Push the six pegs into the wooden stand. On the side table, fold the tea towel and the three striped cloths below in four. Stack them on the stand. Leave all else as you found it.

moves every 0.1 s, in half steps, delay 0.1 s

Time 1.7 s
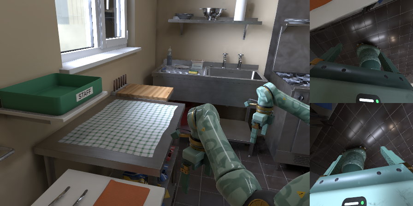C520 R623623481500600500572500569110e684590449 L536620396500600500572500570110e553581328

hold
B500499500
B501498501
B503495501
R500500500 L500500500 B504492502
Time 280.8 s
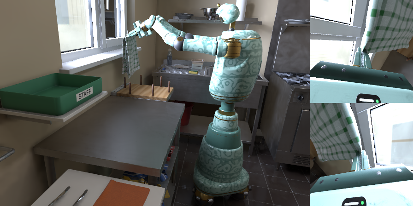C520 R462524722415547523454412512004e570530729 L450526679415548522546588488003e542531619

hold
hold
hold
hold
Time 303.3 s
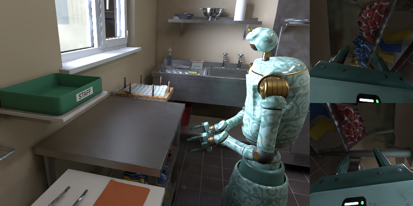C520 R569684601410538523463408510070e676648629 L559685562410538523537592490070e635648484

R501536501e510542490 L501536501e514542505
R500536500e510542487 L500536500e516542507
R500532500e510540484 L500532500e517542505
R500522500e511536486 L500522500e519536507
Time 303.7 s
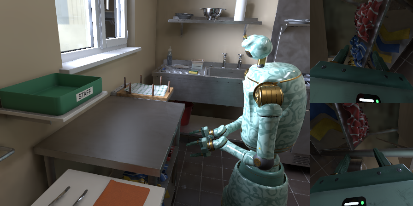C520 R569692602410538523463408509070e678657627 L559692562410538523537592491070e638658485

R500512500e511522483 L500512500501500501500e520522508
Re508508486 Le516508507
R501498499500500503500
hold
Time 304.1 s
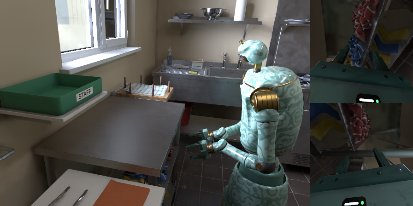C520 R569696601410538523463408509070e681662624 L559696562410538523537593491070e642663487

R500502500
R500502500
R499506501 L500506500500500500503
R497520503 L496518502
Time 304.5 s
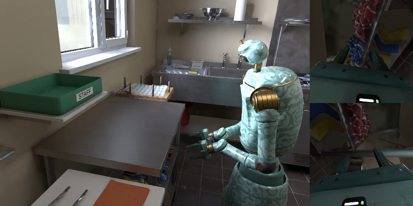C520 R569696601410537523464407510070e681662623 L559697562410538523537593491070e642663487

R492536506 L490534502499500501506
R486550509501500499500 L483548503
R479558513 L476554505500500500507
R472558515 L468554505
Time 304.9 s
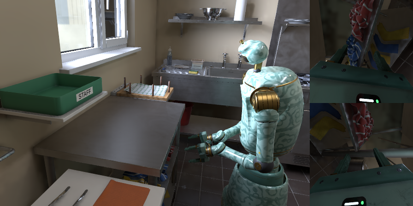C520 R567703603410537523464407509070e678663623 L557704563410537523536593491079e640663489

R465552514 L461548507500500500506
R458544515 L455538509
R449536518 L449530512
R444526518 L444520515
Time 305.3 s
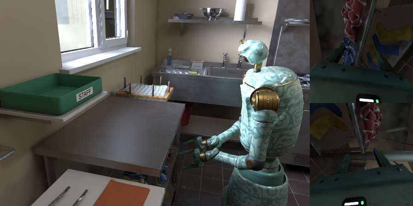C520 R559715606410537523464407509070e668664623 L549714564410537523535593491092e632664495

R442518520 L441514515
R442514517 L439510514
R445512514 L439510514
R454510511 L444510513
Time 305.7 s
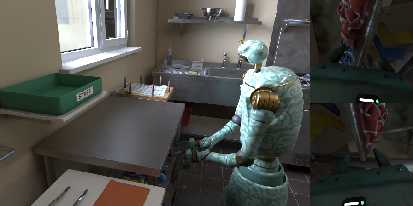C520 R548719610410537523464407509070e655664622 L537718567410537523536593491092e621663503

R463506509 L454506511
R496500502 L517496497500500500500
hold
hold
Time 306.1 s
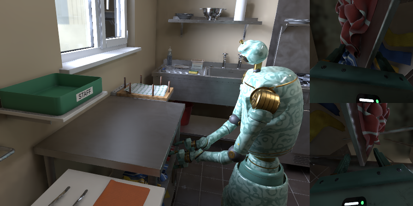C520 R543720611410538523463407509070e651663622 L529719570410537523536593491092e615662506

hold
L501500499
hold
R500498494 L499500499
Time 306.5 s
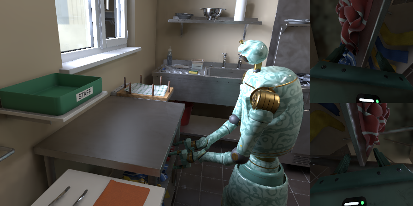C520 R543720611410538523463407509070e651663622 L531719569410537523536593491092e617663505

R497498489 L494500500
R490500487 L489500503
R483500489 L485500505
R477502495 L478502506
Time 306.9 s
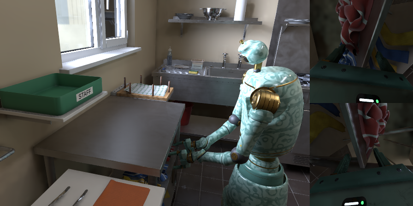C520 R542720610410537523464407509070e650663620 L530719569410537523536593491092e616662506

R475502503 L475504506
R480502506 L480504506
R486500503 L486502503
hold
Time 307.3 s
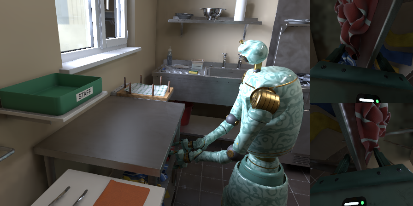C520 R537721610410537523464407509070e644662619 L525720570410537523536593491092e612661509

hold
hold
hold
R500504500500500500497
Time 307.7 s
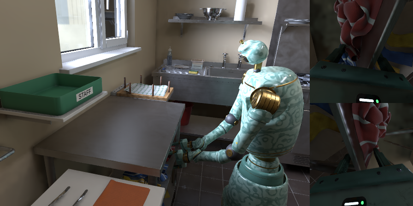C520 R536721610410538523464407509070e643662619 L524720571410537523536593491092e611661510

R500510500
hold
R500502500501500501497
hold
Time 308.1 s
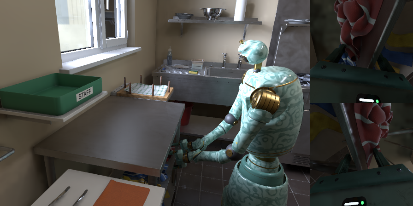C520 R536722610410537523464407509064e642661619 L524720570410537523536593491092e611661510

R501500501500500500497
hold
R501498499500500500497
R501498499
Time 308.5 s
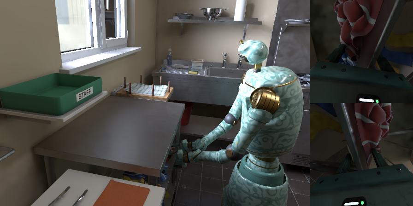C520 R536722610410537523464407509058e642661619 L524720570410537523536593491092e611661510

R500500500500500500497
hold
R500498500500500500497
hold
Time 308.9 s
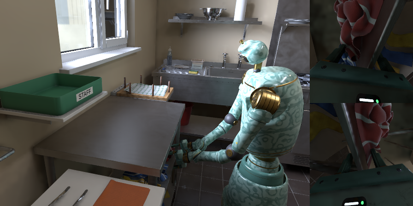C520 R536722610410537523464407509052e642661618 L524720570410537523536593491092e611661510

R501500501500500500497
hold
R501500499500500500497
hold
